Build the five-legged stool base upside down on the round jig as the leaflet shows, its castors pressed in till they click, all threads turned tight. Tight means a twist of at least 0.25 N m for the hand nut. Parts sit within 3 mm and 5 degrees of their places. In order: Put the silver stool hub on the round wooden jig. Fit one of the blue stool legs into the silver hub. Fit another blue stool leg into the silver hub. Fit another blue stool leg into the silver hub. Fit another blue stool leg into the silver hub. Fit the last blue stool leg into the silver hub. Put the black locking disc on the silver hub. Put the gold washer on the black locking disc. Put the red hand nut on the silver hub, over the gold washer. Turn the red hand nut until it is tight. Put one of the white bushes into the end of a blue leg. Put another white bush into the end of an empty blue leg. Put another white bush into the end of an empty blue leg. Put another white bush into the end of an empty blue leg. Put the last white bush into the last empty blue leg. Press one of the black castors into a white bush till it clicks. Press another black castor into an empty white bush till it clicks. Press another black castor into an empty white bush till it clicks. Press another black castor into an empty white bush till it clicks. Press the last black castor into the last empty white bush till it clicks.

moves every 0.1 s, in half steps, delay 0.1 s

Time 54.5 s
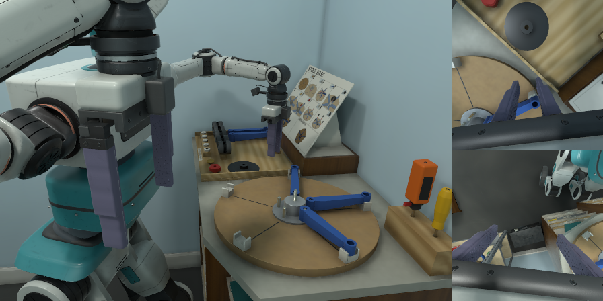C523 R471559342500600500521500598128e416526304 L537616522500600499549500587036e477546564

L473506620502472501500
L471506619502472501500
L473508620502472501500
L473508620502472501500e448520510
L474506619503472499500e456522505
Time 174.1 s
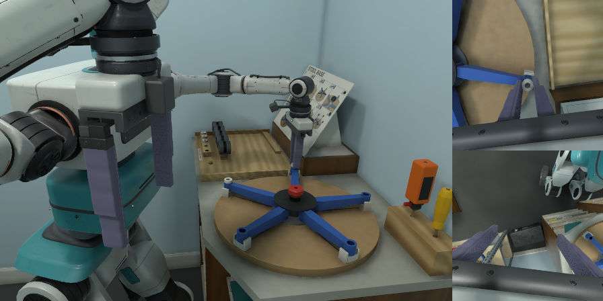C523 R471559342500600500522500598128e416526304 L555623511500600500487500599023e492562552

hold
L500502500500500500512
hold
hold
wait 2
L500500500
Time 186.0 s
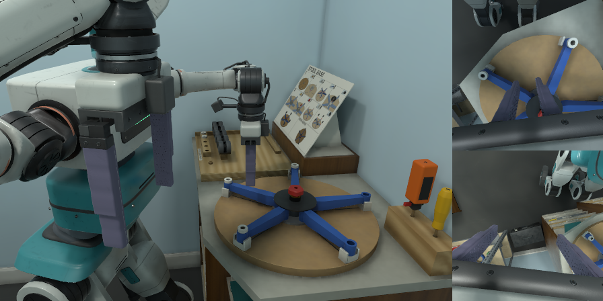C523 R471559342500600500521500598128e416526304 L513606455503600499505500600035e510552530

L506484623503476499500
L503484624501474498500
L499484624501474498500
L494484623503474499500
L490484623504474498500
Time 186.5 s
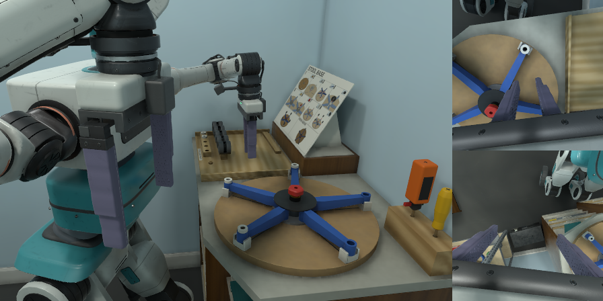C523 R471559342500600500521500598128e416526304 L515601493505600500479501598035e480551562

L485484623504474498500
L481482623504472498500
L477482621503472499500
L473482620501472498500
L470484618504474498500e396500510
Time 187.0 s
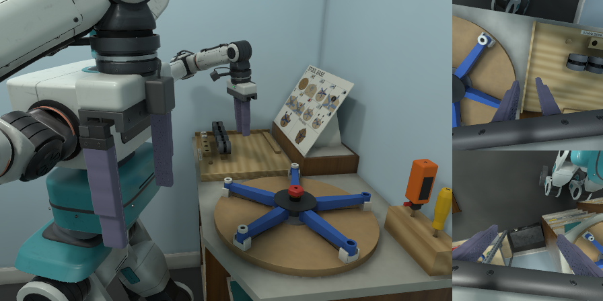C523 R471559342500600500522500598128e416526304 L510597523507600503457500590035e454549572

L463484617504474498500e403502500
L460484615504474498500e401482492
L458484614504474498500e403460484
L454482614503476499500e417466480
L450482612503478499500e424464475
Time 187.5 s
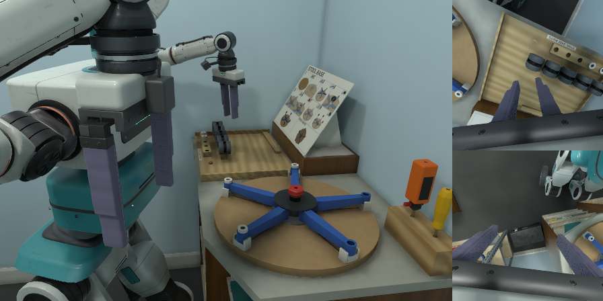C523 R471559342500600500521500598128e416526304 L500592556508599506436501576035e424545571

L447484610504478498500e434470474
L441486607505478498500
L437490607504480500500
L436504604503482499500
L436524600503484499500
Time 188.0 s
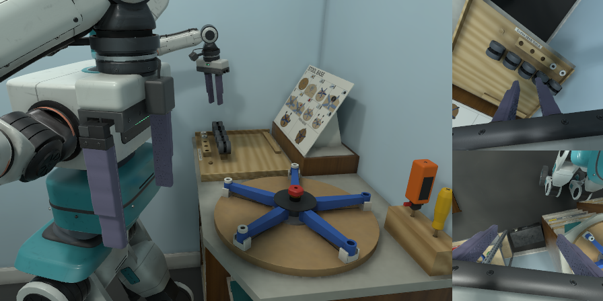C523 R471559342500600500522500598128e416526304 L484588587508599510421500562035e408539565

L445552581503488499500
L464586551503492499500
L483612525e488538498
L495620509
L502610501502500501500
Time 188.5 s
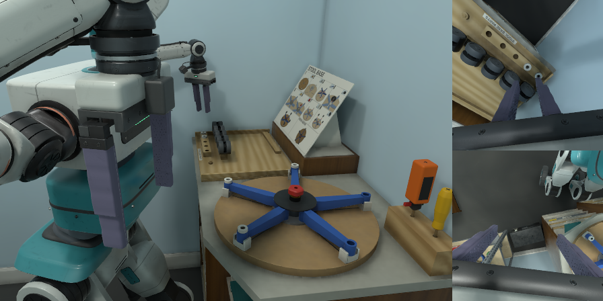C523 R471559342500600500521500598128e416526304 L472606605508599511415501553035e401545562

L501586498
L501556498
L501526498
hold
hold
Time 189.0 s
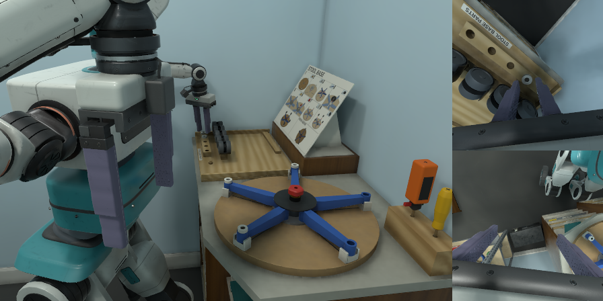C523 R471559342500600500521500598128e416526304 L472627605507599512415500553035e401550562

hold
L500514500
L500528500
L500528500
L500522500e499512502
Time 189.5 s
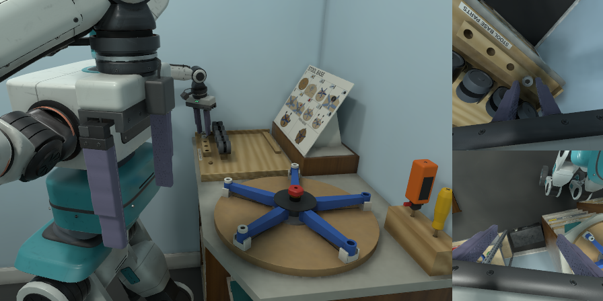C523 R471559342500600500522500598128e416526304 L472630605507599512415500553035e402550563

L500514500
hold
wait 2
L500500500500500500465
hold
hold
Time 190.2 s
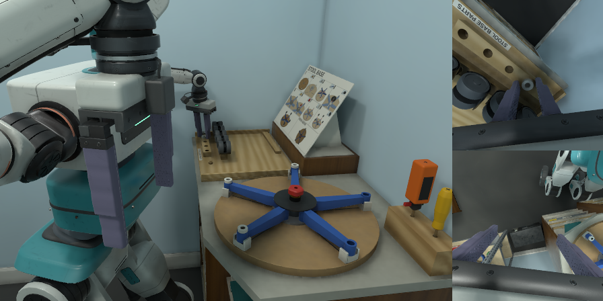C523 R471559342500600500521500598128e416526304 L472633605507599512415500553035e402552563

hold
hold
hold
L500480500
L500448500
L499416497
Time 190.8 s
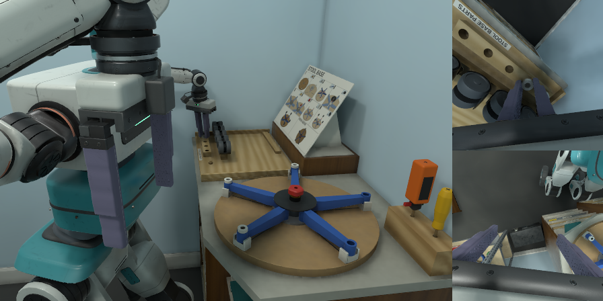C523 R471559342500600500521500598128e416526304 L472631605507599512415500553024e401551563

L501392494e496474495
L515398469500504500500e498478499
L537424431500510500500e502484501
L553454403500516500500
L556480389497520501500
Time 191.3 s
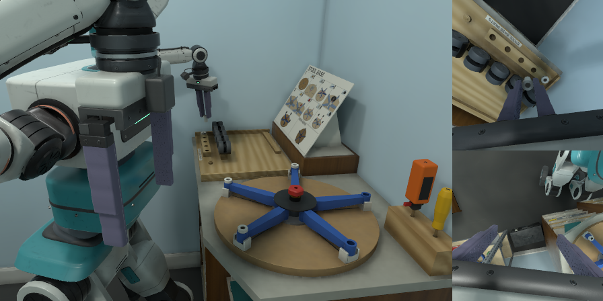C523 R471559342500600500521500598128e416525304 L476606598508599512417500556024e400545562

L558494386497520501500
L557502383498522499500
L557504383498524499500e549504523
L559504384497526501500e568512530
L559504384497526501500
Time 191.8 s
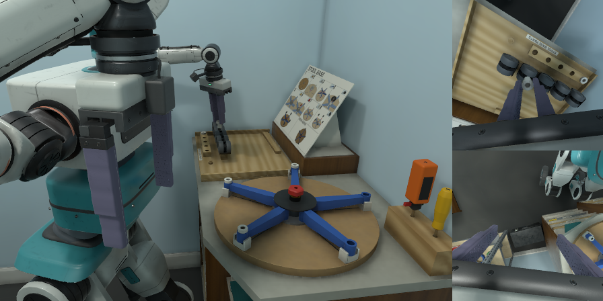C523 R471559342500600500522500598128e416526304 L491604566510599511431499572024e410543566

L559504384498526499500
L558504386498528499500
L558504386498530499500
L559504384498530499500
L557504383498528499500
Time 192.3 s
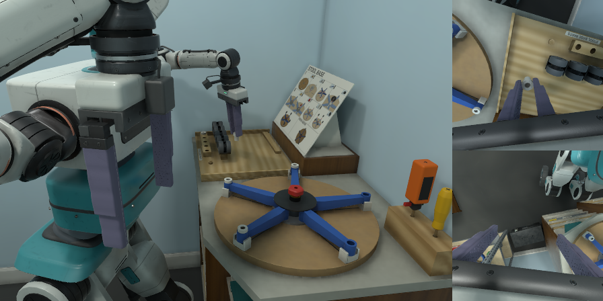C523 R471559342500600500521500598128e416526304 L508605534512599508452499588024e439546573

L556504385498528499500
L558502386498530499500
L558502386498530499500e630524445
L556504385498530499500e618518434
L557502383498530499500e611518423
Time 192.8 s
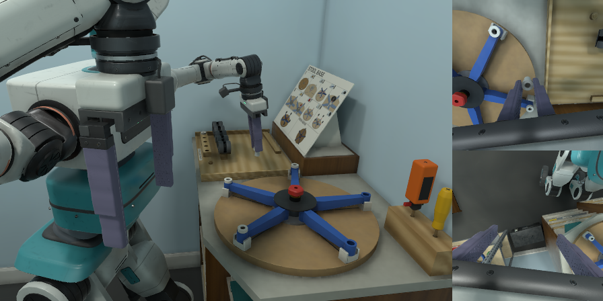C523 R471559342500600500521500598128e416526304 L523606502513599503478500598024e477554563

L556504385498530499500e599514416
L558504386499530497500e585512410
L558502386499530497500e576506403
L556504385498528499500e566504400
L559504384498526499500e556502398
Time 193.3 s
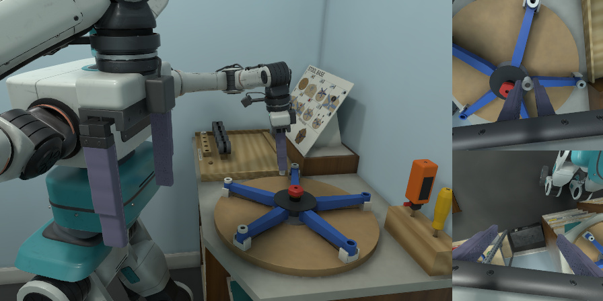C523 R471559342500600500521500598128e416525304 L539606470513599500507499600024e504557538

L558504386498526499500e546494399
L558502386498526496500
L558502386498524496500
L558504386499522497500
L559512388499520497500
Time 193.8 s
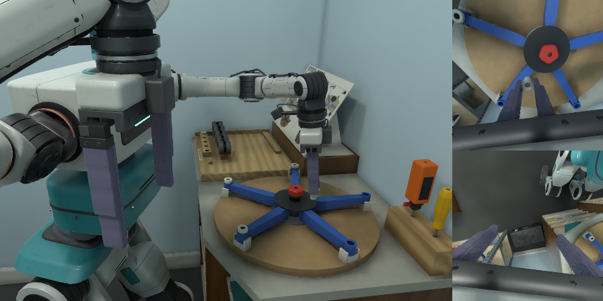C523 R471559342500600500522500598128e416526304 L555607438512599496531500595024e517556508

L557520392498518496500
L550530409498514496500
L536540437498510496500
L521538466498506496500
L511522488
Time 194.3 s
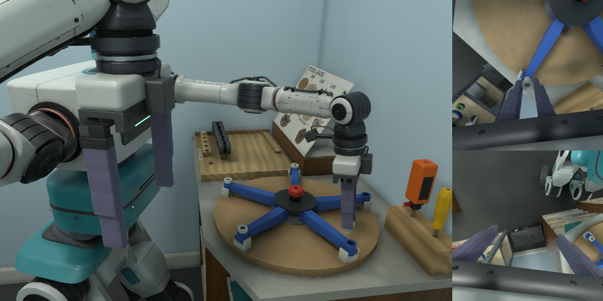C523 R471559342500600500522500598128e416526304 L568615410512599494546500589024e515556474

hold
hold
hold
L502500501
L503500502502500501500
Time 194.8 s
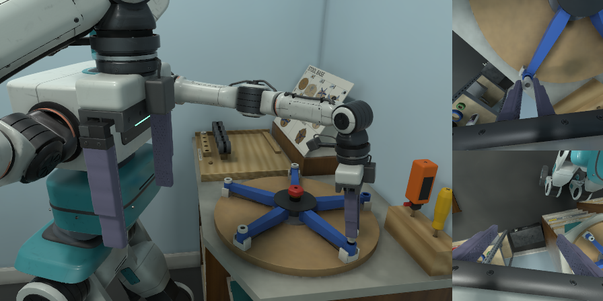C523 R471559342500600500521500598128e416526304 L569617410513599493546500589024e515556474

L503502502
L502504501
L501508503
L501510503
L500510500
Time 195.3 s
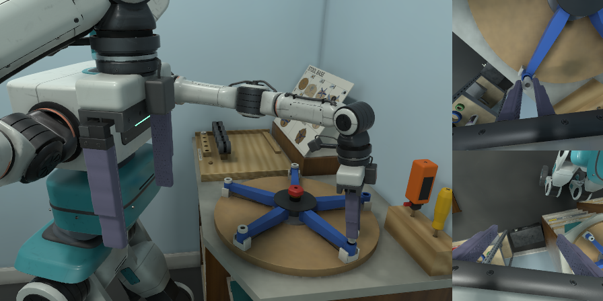C523 R471559342500600500522500598128e416526304 L569618410512599494546500589024e514557473

L500510500
L500514500
L500520500
L500524500
L501502498
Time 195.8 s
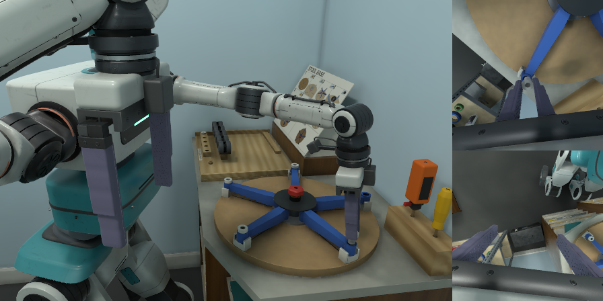C523 R470559342500600500521500598128e416526304 L569618410513599494546499589024e514557473

hold
L500502500
hold
hold
hold
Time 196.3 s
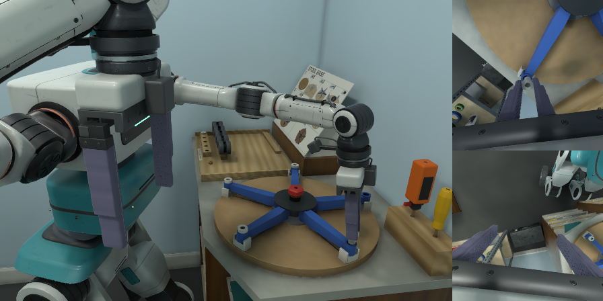C523 R471559342500600500522500598128e416526304 L569618410512599494546500589024e515557473

L498502499
L497500498
L496502500
L498506499
L500510500
L500512500
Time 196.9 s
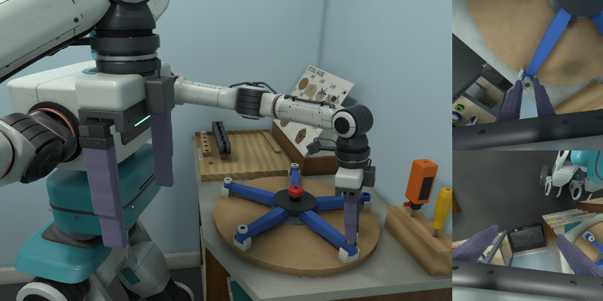C523 R471559342500600500521500598128e416526304 L569620410512599494546500589024e514558473

L500510500
L500510500
L500512500
L500512500
L500510500
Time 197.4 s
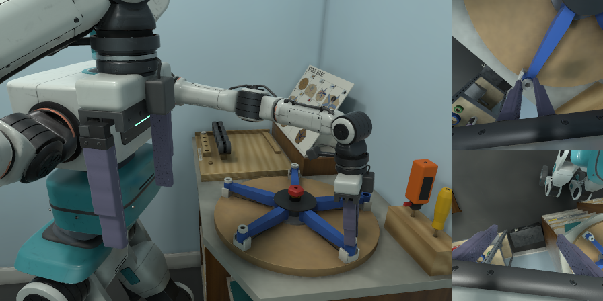C523 R471559342500600500522500598128e416526304 L569623410512599494546500589024e514559473

L500508500
hold
hold
L500504500499500502511
hold
hold
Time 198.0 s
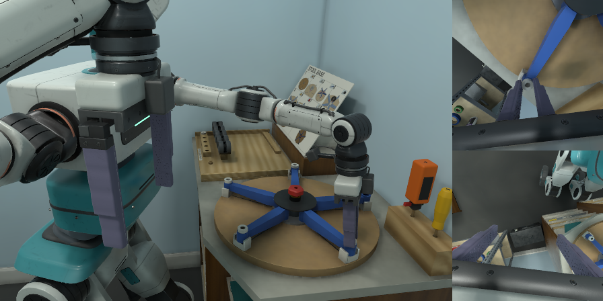C523 R471559342500600500521500598128e416526304 L569623410512599493546501589024e514560473

hold
L499492502
L497464505
L492440518500496500500
L476440551500490500500
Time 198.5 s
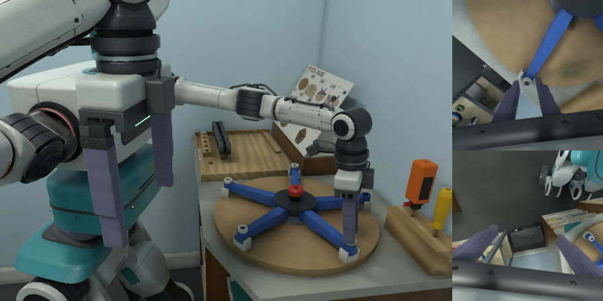C523 R471559342500600500522500598128e416526304 L568619411512599493546500589035e515559474

L462452582500486500500e517488611
L453466602500482500500
L447476613500478500500
L445484614501476503500
L444488615501474503500
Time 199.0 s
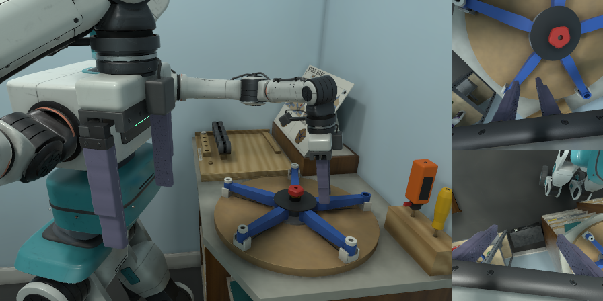C523 R471559342500600500521500598128e416526304 L557608436515599495530500595035e517557503

L445488616501474503500
L445488616501472503500
L445488616501470503500
L445488616502470501500e443490601
L445488616502468501500e434486596
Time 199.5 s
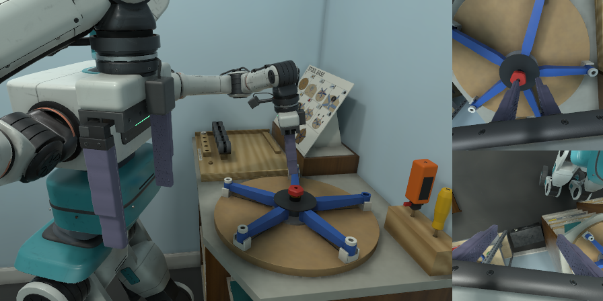C523 R471559342500600500522500598128e416526304 L542604468516599498504501600035e507559534

L444488615501466503500e425488588
L445486614501466503500
L445488616502468501500
L445488616502466501500
L445488616502466501500
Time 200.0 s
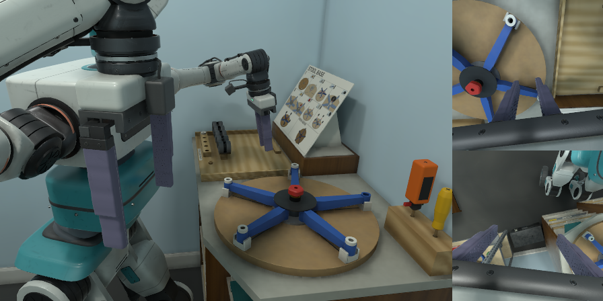C523 R471559342500600500521500598128e416525304 L527600500517598504473501596035e484554559

L445488616502466501500e378482553
L445486616502466501500e376484540
L446486614500466500500e372484526
L446486614500466500500
L444486615502466501500
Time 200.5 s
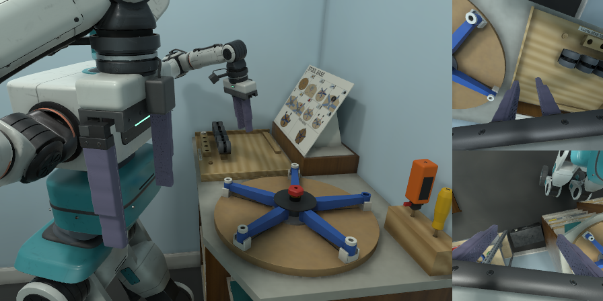C523 R471559342500600500522500598128e416526304 L512596532516598509443501582035e449549572

L444486615502466501500
L446486614503468499500e405498485
L446486614503468499500
L445488614502470501500
L445488614502470501500e434470474
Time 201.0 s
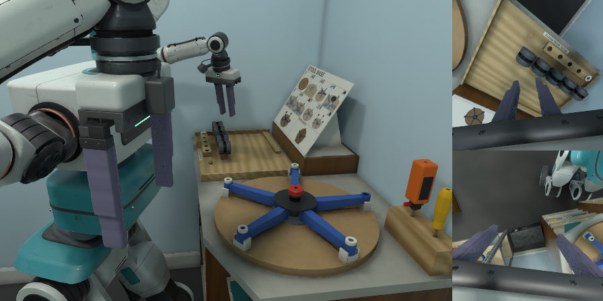C523 R471559342500600500522500598128e416526304 L495592567512598514419501559035e415546568

L446486614504472500500e447474477
L446484614504474500500
L446488614502474501500
L446494614502474501500
L447510613504478500500
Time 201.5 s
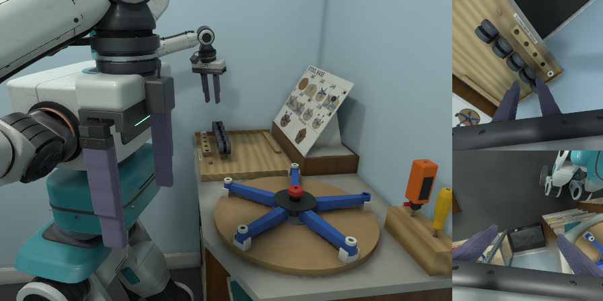C523 R471559342500600500522500598128e416526304 L481589596508598517407501538035e406542564

L449528607504482500500
L462562582503486499500
L478596552503490499500
L490616526e496540502
L498620508
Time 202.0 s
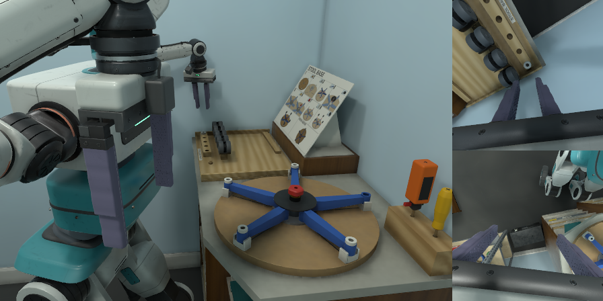C523 R471559342500600500521500598128e416526304 L470609618505598519403501524035e404547564

L505602498
L504576498
L501542498
L501514498
hold
